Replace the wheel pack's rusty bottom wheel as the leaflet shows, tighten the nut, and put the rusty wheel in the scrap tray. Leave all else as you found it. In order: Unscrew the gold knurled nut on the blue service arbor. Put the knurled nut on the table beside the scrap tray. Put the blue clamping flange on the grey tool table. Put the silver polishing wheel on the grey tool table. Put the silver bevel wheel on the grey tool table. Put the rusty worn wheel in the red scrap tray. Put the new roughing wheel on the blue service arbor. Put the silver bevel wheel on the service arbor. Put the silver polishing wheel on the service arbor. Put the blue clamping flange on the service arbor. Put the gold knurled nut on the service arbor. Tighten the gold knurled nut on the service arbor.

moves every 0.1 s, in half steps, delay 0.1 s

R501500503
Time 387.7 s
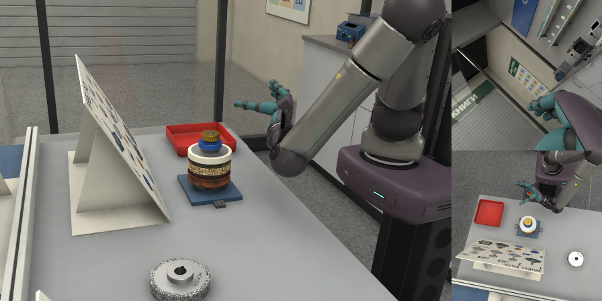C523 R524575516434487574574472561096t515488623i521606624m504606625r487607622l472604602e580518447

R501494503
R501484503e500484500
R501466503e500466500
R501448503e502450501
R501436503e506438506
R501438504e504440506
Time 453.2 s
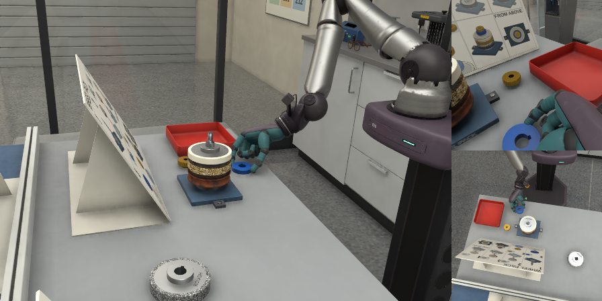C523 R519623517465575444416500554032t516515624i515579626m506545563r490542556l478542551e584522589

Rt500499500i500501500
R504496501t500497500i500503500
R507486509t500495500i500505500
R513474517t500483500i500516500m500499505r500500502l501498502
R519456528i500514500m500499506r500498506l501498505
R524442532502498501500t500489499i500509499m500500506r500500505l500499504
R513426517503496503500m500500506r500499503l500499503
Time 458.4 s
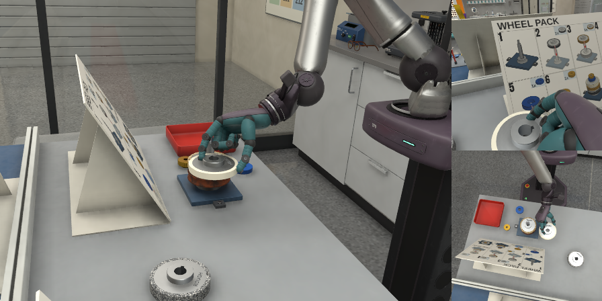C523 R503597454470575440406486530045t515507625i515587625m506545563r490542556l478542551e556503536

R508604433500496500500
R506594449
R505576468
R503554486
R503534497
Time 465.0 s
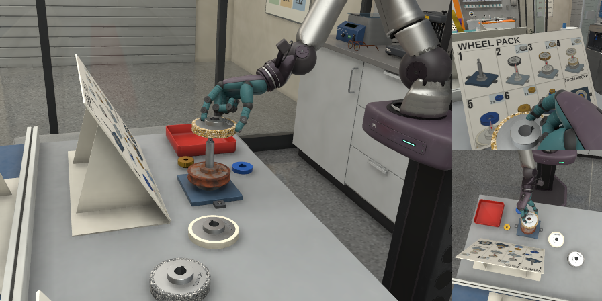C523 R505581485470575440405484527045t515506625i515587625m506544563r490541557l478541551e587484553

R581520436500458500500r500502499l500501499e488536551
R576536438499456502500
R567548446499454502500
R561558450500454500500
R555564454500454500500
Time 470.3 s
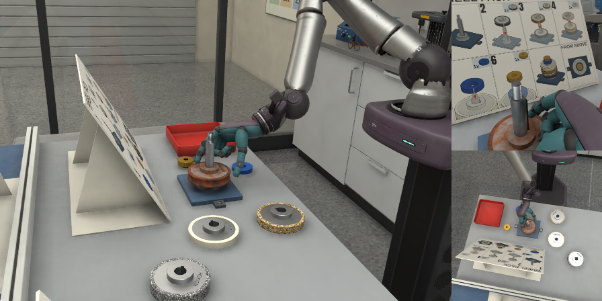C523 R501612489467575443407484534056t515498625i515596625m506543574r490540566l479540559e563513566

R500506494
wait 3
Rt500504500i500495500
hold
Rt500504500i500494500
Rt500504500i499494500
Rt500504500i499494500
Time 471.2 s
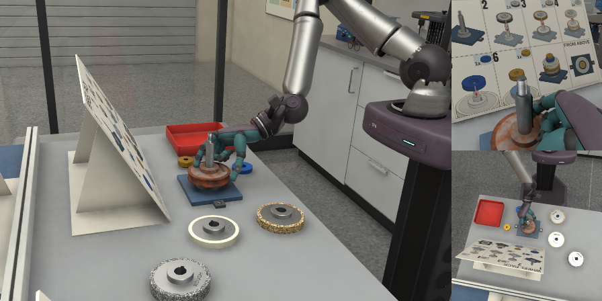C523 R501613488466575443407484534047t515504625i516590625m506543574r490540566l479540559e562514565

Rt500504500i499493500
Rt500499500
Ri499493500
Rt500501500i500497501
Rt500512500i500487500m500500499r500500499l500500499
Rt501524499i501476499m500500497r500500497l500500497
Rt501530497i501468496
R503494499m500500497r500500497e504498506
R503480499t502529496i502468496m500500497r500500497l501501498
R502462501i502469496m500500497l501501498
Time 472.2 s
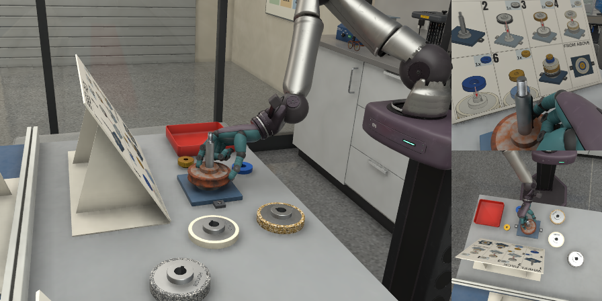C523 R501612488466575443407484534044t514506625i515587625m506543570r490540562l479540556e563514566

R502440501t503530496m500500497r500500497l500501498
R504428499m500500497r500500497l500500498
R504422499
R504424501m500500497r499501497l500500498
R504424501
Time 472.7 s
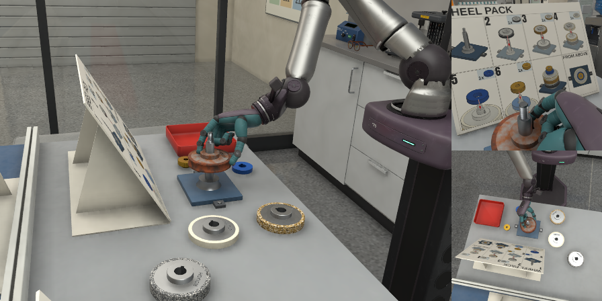C523 R501602488467575443407484534044t514506625i515587625m506544566r491540559l479541553e569504563

R504426501
R504424499m500501498r500501499l500501499
R502428507
R500432517499502502500
R494448545499504502500
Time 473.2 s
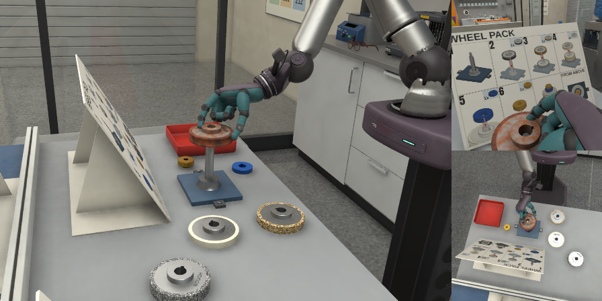C523 R501585488467575443407485534045t514506625i515587625m506544563r490542556l478542551e584487556

R490472579499506502500e552498538
R488500608500508500500
R486522625500510500500
R488536627500510500500
R488544626499512502500
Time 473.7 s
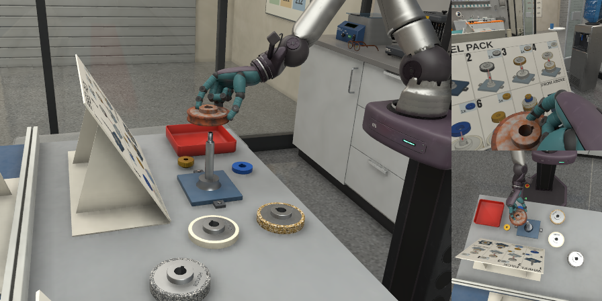C523 R499582505464575444409484538045t514506625i514587625m506545563r490542556l478542551e592488565

R489550624499512502500
R490554622499514502500
R490558622500514500500
R489560617500512500500
R490562614500512500500
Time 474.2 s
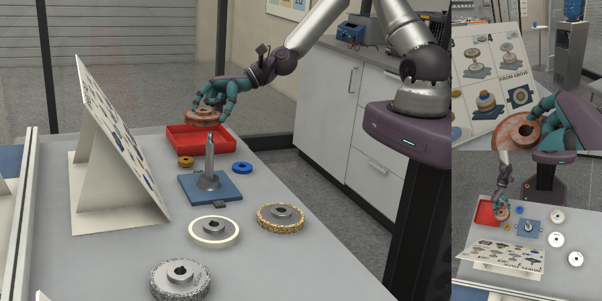C523 R494595534458574448413484547045t514506625i514587625m506545563r490542556l478542551e598505585

R490562609502510501500
R494556593502508501500
R497544567502506501500
R499528538
hold
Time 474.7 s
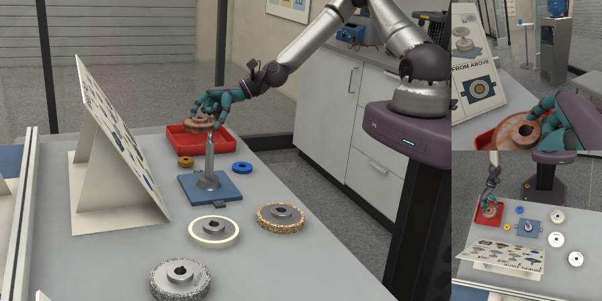C523 R492607555455575451416484552045t514506625i514587625m506545563r490542556l478542551e601519594

hold
hold
hold
hold
R503506499
R501518498
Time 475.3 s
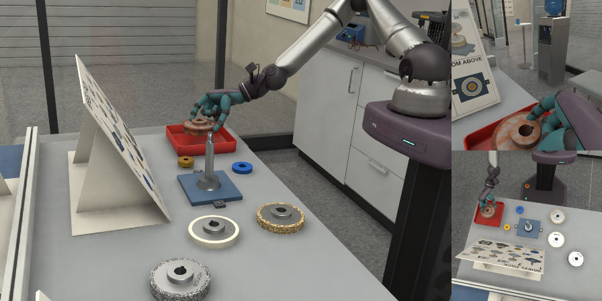C523 R492608556455575451416484553045t514506625i514587625m506545563r490542556l478542551e601520595

R501534496
R500542494e492548516
R500540494e491548514
R499530496
R501520498
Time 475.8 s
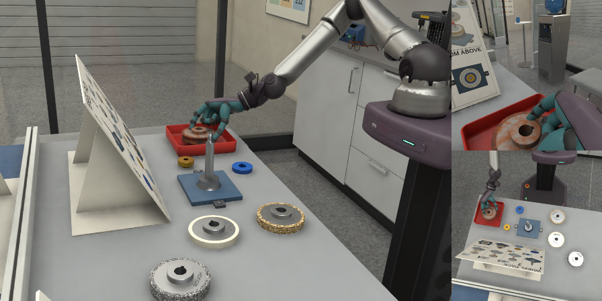C523 R491616555455575451416484553045t514506625i514587625m506545563r490542556l478542551e600527597

R503514497
hold
hold
hold
R501502498t501523498i502477498r500501500
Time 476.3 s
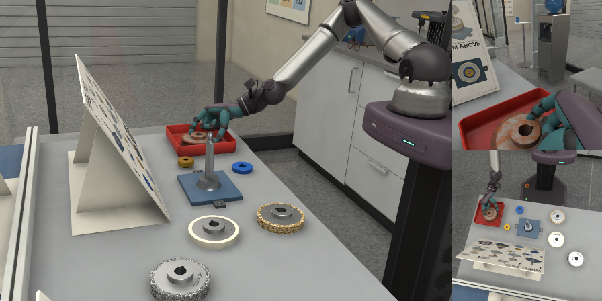C523 R491619555455575451417484553045t514506625i515587625m506545563r490542556l478542551e599530598

R501502498498498499500t500508500i500492500
Rt500499500i500501500r500499500
R504498499t500497500i500503500r500499500
R509488505501500498500t500495500i500505500
R516476514t500493500i500507500m500499505r500500503l501498502
R525460524t500495500m500498507r500499504l501497503
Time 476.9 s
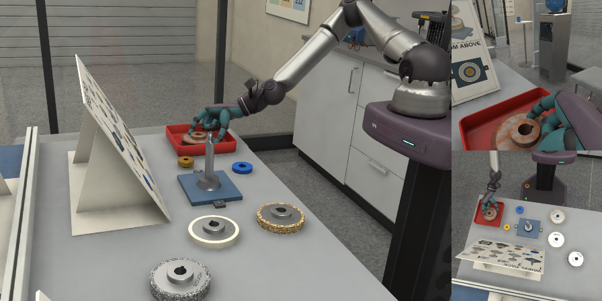C523 R492619555455574450416484552050t514503625i515591625m506545563r490541556l478542551e600530598

R533452525i500502500m500499509r500499507l500498505
R543454505m500500506
R551466472m500501504r500500504l500500502
R556478433499498502500m500501502l501500502
R558484404r500500502
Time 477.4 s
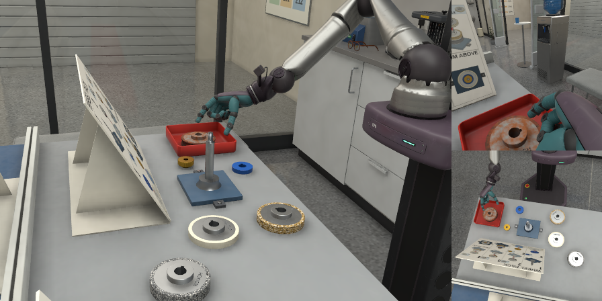C523 R500610556455575451416484552057t514498625i515596625m506543573r490540564l478539556e609520597

R557490385497496501500m500500501l500500502
R552494376l500500502
R544498373498496499500
R538500371500496500500e425498479
R533500369499494502500e413510477
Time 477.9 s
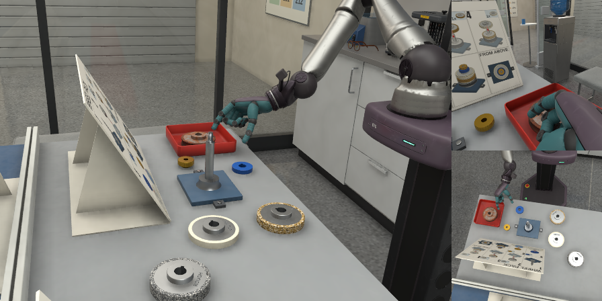C523 R512608532456574449415484551057t514498625i515596625m506544574r490540566l479539559e600515592

R527502367e398520471
R521502367497494501500e387524459
R517502366e380532450
R511500366497494501500
R506502366
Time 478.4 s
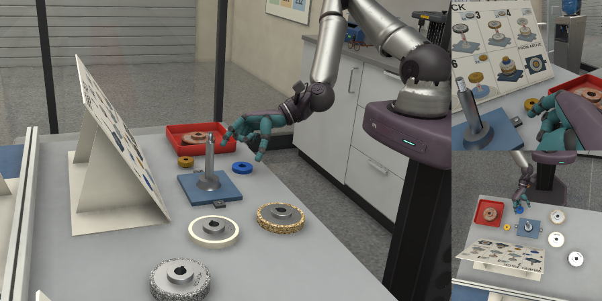C523 R516608506457573447414484548057t514498625i515596625m506544574r490540566l479539559e581519586

R500502366497494501500
R497502367e387544406
R493500368499496502500e398544401
R489500366499496502500e407544392
R485502367497494501500e421540390
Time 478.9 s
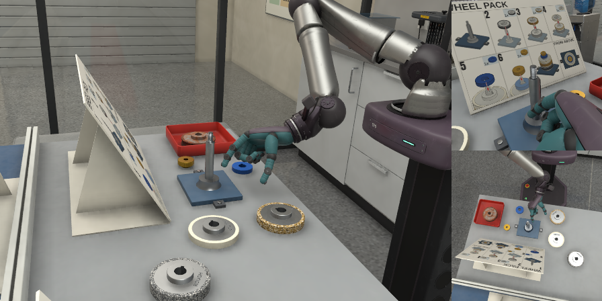C523 R516609474458572444412484545057t514498625i515596625m506544574r490540566l479539559e552530562

R480502367e432536388
R475500370497496501500e444532392
R470500372499496502500e453532389
R467500373e461530396
R462500376498496499500
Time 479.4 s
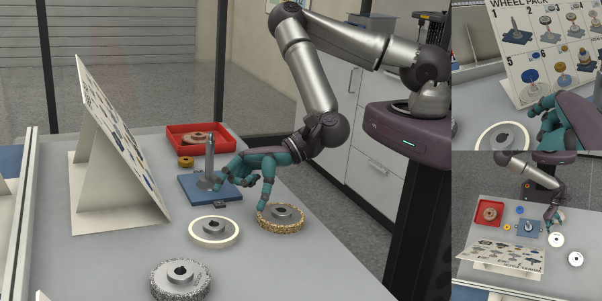C523 R511609446460571442411484542057t514498625i515596625m506544574r490540566l479539559e540537538

R458500376498496499500
R453502378497496501500
R451502384
R451502395497496501500e493528414
R459502419e497524433
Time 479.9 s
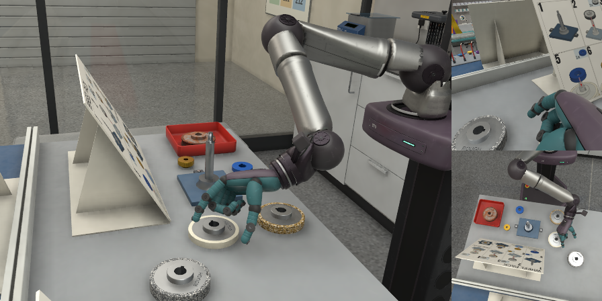C523 R502610419461570440410484540057t514498625i515596625m506544574r490540566l479539559e537543517

R469502444e499518457
R484500473e499512478
R493498489
hold
hold
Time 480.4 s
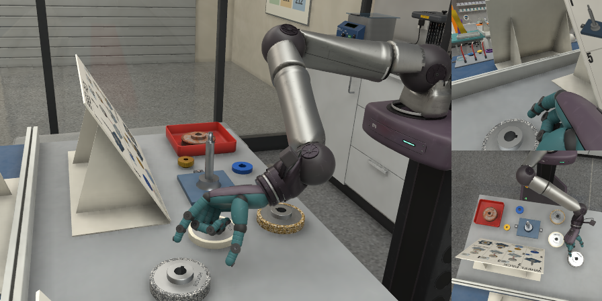C523 R497611409462570440409485539057t514498625i515596625m506544574r490540566l479539559e537545511

hold
hold
R501498504
R500498506
hold
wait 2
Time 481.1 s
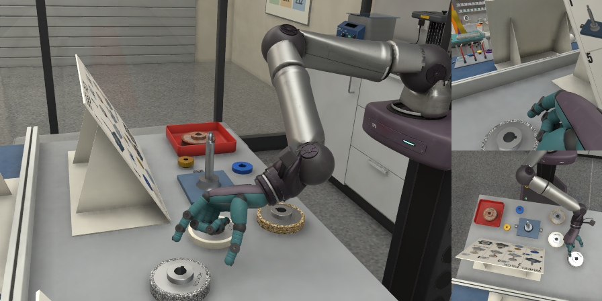C523 R496611409462570439409485539057t514498625i515596625m506544574r490540566l479539559e537545512

R496508494
R488520485
R481538472
R475546463
R476542468
R483530477
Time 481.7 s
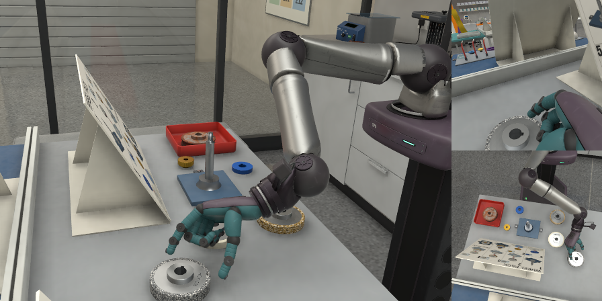C523 R493617404462570439409485539057t514498625i515596625m506544574r490540566l479539559e537551505

R491514488
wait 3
Rt501504500i500495500
hold
Rt500504500i499494500
Rt500504500i499494500
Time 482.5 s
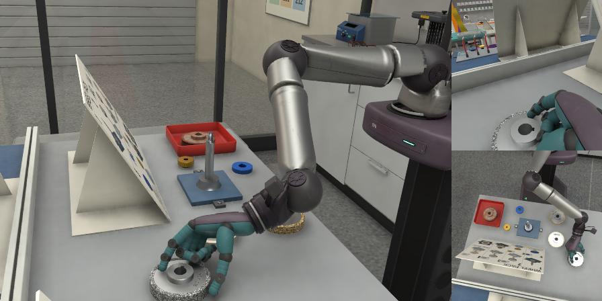C523 R491620402462570440409484539050t515503625i515592625m506544574r490540566l479539559e537552503

Rt500504500i499494500
Rt500504500i499494500
Rt500499500i499493500
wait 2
Rt500506500i500493500
Rt501518500i501482500m500500497r500500498l500500498
Rt502529498i502471498r500500497l501500497
R504494501t502530497i502469496m500500497
R501482503i502468495m500500497r500500497l501501497
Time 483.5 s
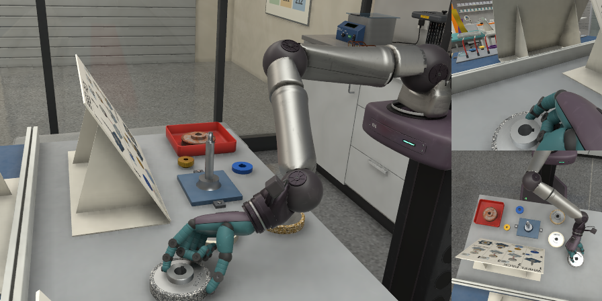C523 R491620402461570440409484539045t515506625i516587626m506544571r490540563l479539557e537552503

R504460518500496500500m500500497r500500497
R505434544500492500500t503530496m500500497l500500498e496454563
R509420576500488500500i502470495m500500497r500500497l500500498e499440597
R511416598500484500500
R513422611500482500500i502470496m500500497r500501497l500501498
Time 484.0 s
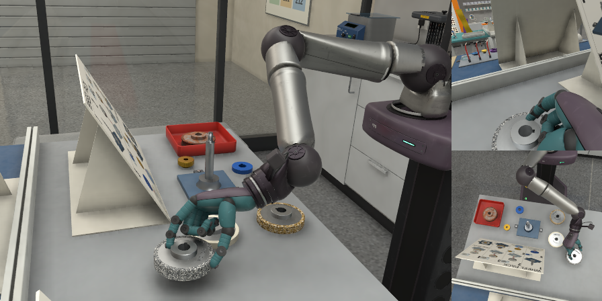C523 R492608412466570438407484534045t515505625i515586625m506544567r491540559l479540553e537543517

R513428616500478500500
R514436620500478500500e542436643
R514440620500476500500m500501498r499501499l500501499e554440643
R513442622499476502500e566442639
R513444622499474502500e580440631
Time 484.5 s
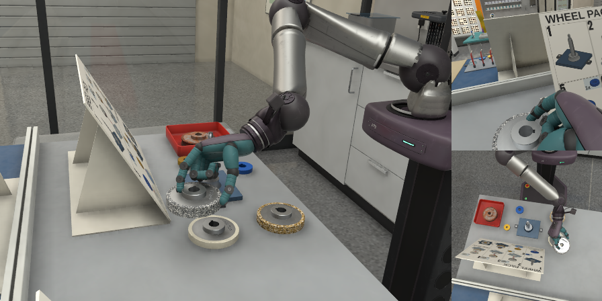C523 R495595437476570433403484518045t515505624i514586625m506545563r490542557l478541552e546528547

R514448624498476499500t502530497r500501499l500501499e591442623
R514450624500476500500
R514452624500476500500
R514454624500476500500
R514458626500478500500
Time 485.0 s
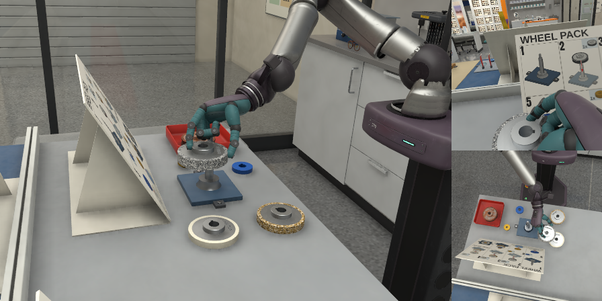C523 R498585463488570430401484500046t514505625i514586625m506545563r490542556l478542551e567515571

R515464627500480500500
R513474622500482500500
R513486609498484499500
R510502583
R507516550500494500500t502531496r500501500
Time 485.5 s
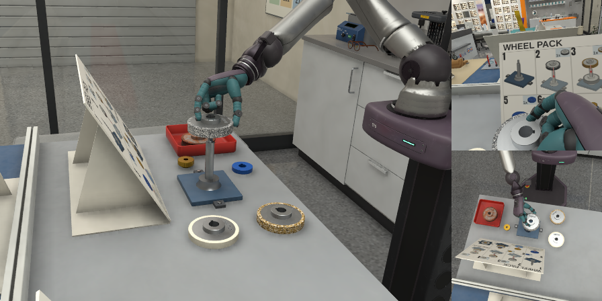C523 R500580488498570428402485488046t514505625i514586625m506545563r490542556l478542551e586511583

R505518521
R502512505
hold
hold
hold
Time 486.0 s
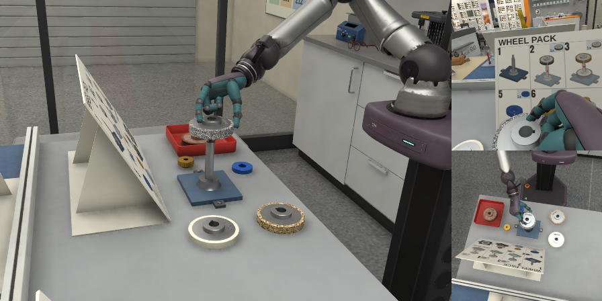C523 R501583490499570429402485487046t514505624i514586625m506545563r490543556l478542551e586513585

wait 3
R503496499
hold
hold
R503498499499498502500
R501500498499494502500
R501504498
R500508500500494500500
R502512501
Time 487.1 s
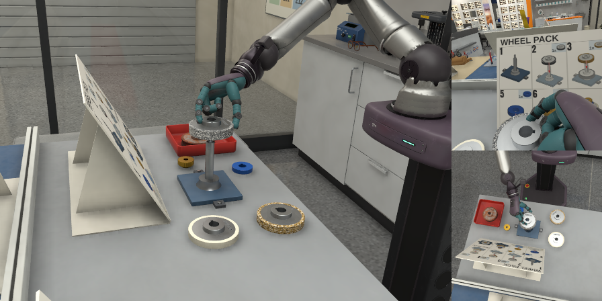C523 R500584490500570428402484484046t514505624i514586625m506545563r490543556l478542551e585515585

R502512501
R503510499
R503510499
R503510499
R504512499
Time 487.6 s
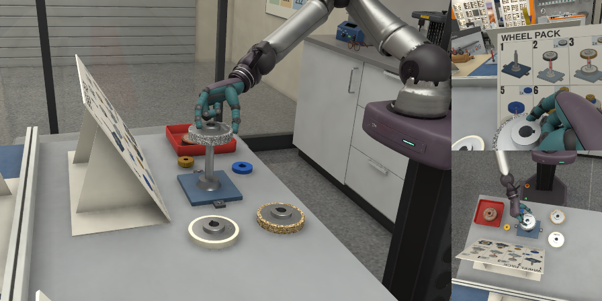C523 R500587490501570429403485483046t514505624i514586625m506545563r490543556l478542551e584517586

R504510499
R504510499
R502510501
R502512501
R502512501
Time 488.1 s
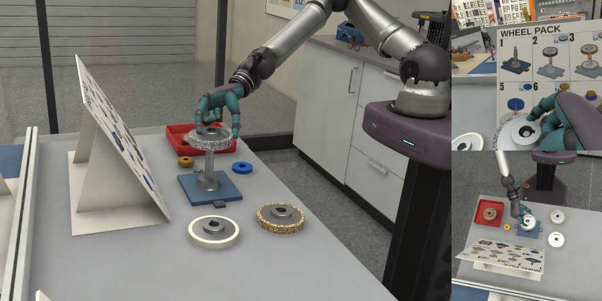C523 R500590490501570428403484483046t514505624i514586625m506545563r490543556l478542551e583520587

R504512499
R504508499
hold
hold
hold
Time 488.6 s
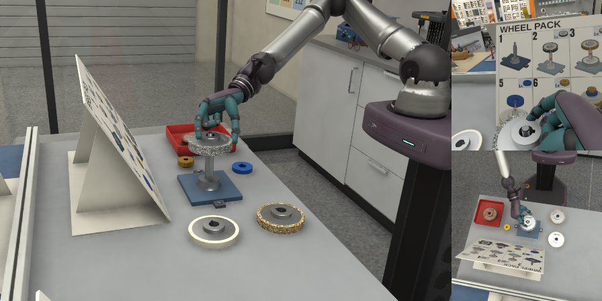C523 R500593490501570429403484483045t513505624i514586625m506545563r490543556l478542551e582523588

R502510501
R502526501
R502546501
R504556501
R504564501
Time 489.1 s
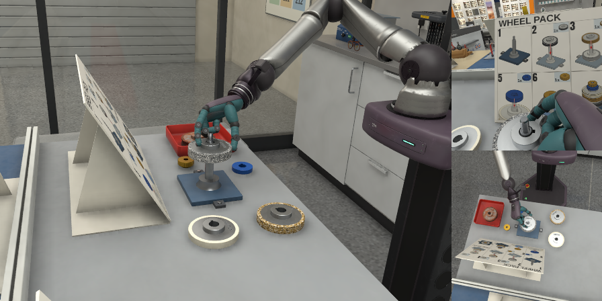C523 R500598490501570428403484483045t513505624i514586625m506545563r490543556l478542551e581527589

R504564501
R502554501
R502540501
R502526501
R502518501
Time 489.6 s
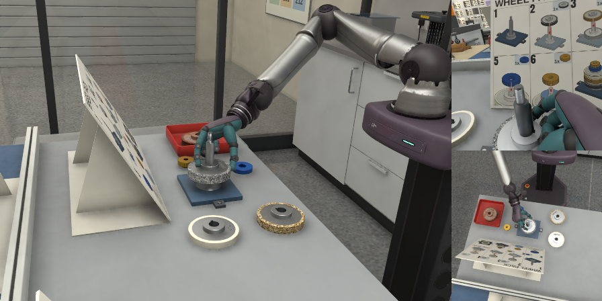C523 R500611490501570428403484483045t513505624i514586626m506545563r490543556l478542551e579541592

hold
hold
hold
R502496501
R502496501500500500500
hold
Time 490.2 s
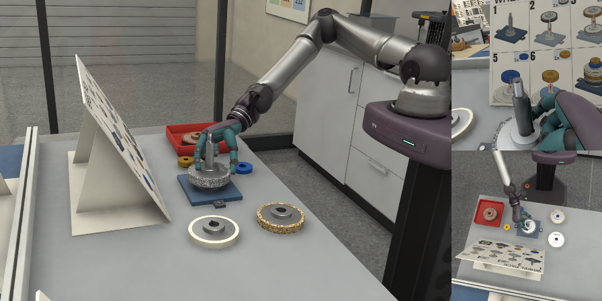C523 R500612490501570428403484483045t514505624i515586626m506545563r490543556l478542551e579542592

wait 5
Rt503529497i503472496
R503500499t501514500i501486499
R503502499t500499500i500501500
Rt500498500i500502500
R503498503t500496500i500504500
R502488511t500494500i499507500m500499503r500498502l500499502
R503476522t501495500i500507500m500499507r500497504l500499503
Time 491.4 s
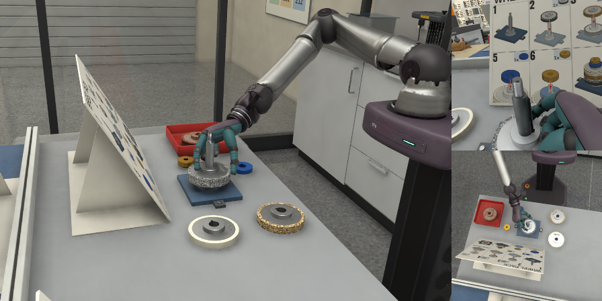C523 R500612490501570428403484483050t514502624i515589626m506545563r490543556l478542551e579543592

R503460537i500504500m500498507r500498507l501498506
R510452548t501500500m500500506l500499503
R533460548502500501500m500500505r500500503l501498504
R563474538r500500502l501499503
R593492506504498499500r500500502l501499503
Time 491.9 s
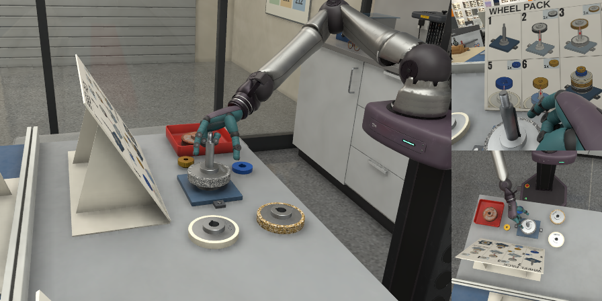C523 R503605499501570429403484483056t515498624i515595626m506543573r490540563l479539557e588533595

R609504476506496500500r500500502
R611512440508494501500r500500502l500500501
R605516417508496501500
R592516399508496501500
R580516391508496501500
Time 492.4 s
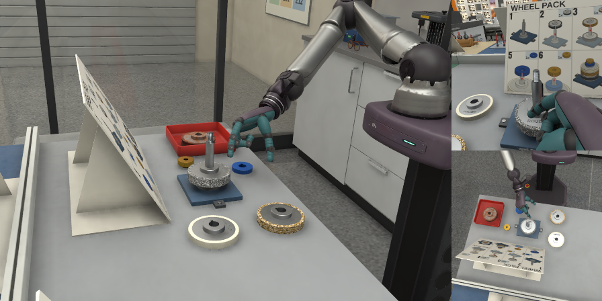C523 R525606491502573432403484481056t515498624i515595626m506543574r490540566l479539559e593534597

R566516388508496501500e410534467
R557516391506496502500e400542459
R541514411e413542460
R527512437502498501500e434530465
R512508466e463518480
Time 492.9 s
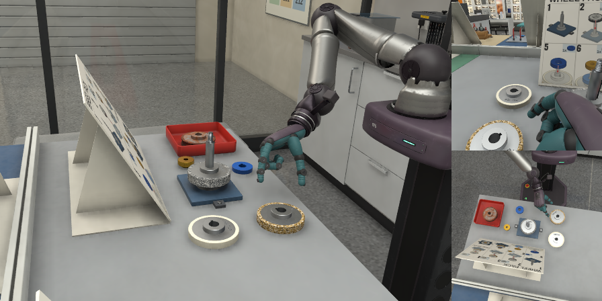C523 R538610469502576435404484478056t515498624i515595626m506543574r490540566l479539559e575541589

R507502486e484510490
hold
hold
hold
R502510490
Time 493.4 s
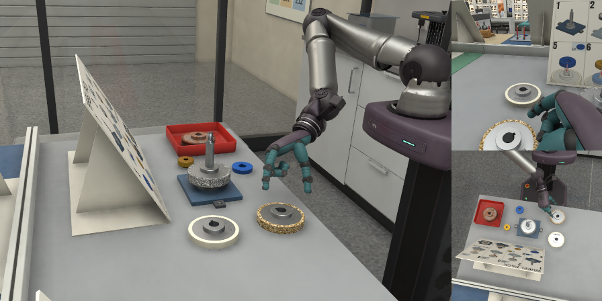C523 R539610466503577436404484477056t515498624i515595626m506543574r490540566l479539559e573542588

R501524479
R502542465
R503552456
R502548458
R503536469
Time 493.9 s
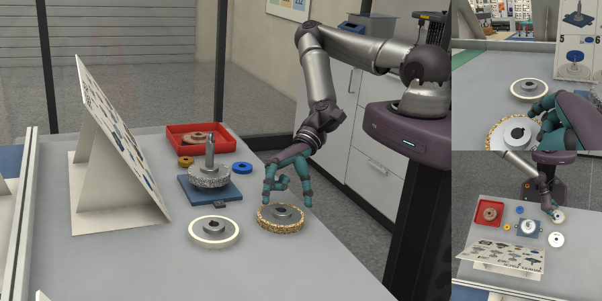C523 R539618459503576436404484477056t515498624i515595626m506543574r490540566l479539559e565554583

R502518484
hold
R503502499
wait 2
Rt500505500i500495500
hold
Rt499505500
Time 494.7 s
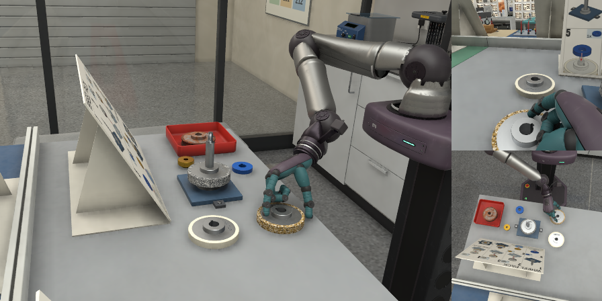C523 R539621457503577436404484477054t516500624i516595625m506543574r490540566l479539559e563557581

Rt499505500i499494500
Rt499505500i499493500
Rt499505500
Rt499500500i500492500
Rt500499500
Ri499492501
Ri499492501
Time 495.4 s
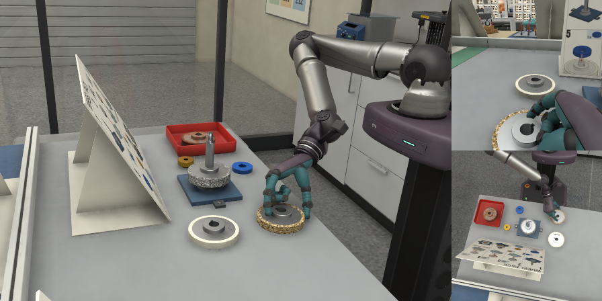C523 R539621457502576435404483477048t515503624i516590625m506543574r490540566l479539559e563557581

hold
Ri499499500
Rt500511500i499488500m500500499r500500499l500500499
Rt501523499i500477499m500500497r500500497l500500497
R502500501t501531497i501468497l501500497
R500490500t502529497m500500497r500500497
R497472503501504498500t502530496i502468496m500500497r500500497l501501498
R487444512501514498500m500500497l500500498e502446501
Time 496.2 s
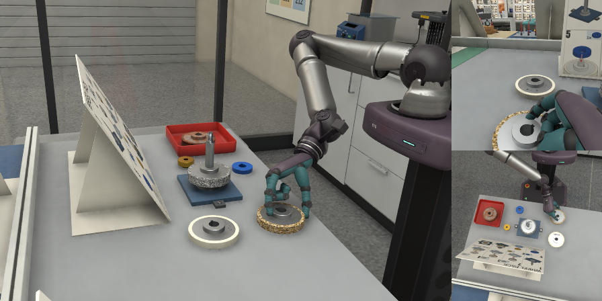C523 R539620457502576436404484477044t514506625i515587626m506543570r490540563l479539556e563557581

R476416525500524500500m500500497r500500497l500500498e511430504
R465402536500534500500m500500497r500500497l500500498e517418506
R459402543500540500500e518414502
R455408543502542501500m500500497r500501497l500501498e515420495
R453416542500544500500e512428490
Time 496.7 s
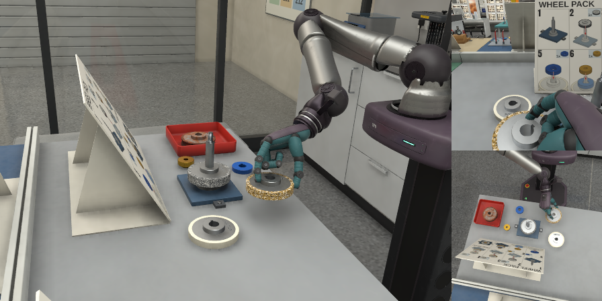C523 R531601464487577437401485501044t514506625i516587626m506543566r491540558l479540553e566539582

R453422542499544502500e509438486
R450428544499544502500m500501498r499501499l500501499e507442486
R447432547501544503500e506446483
R442436549500544500500e508452484
R435442555500546500500t503531496i501469496m500501500r500501499l500501499e506458483
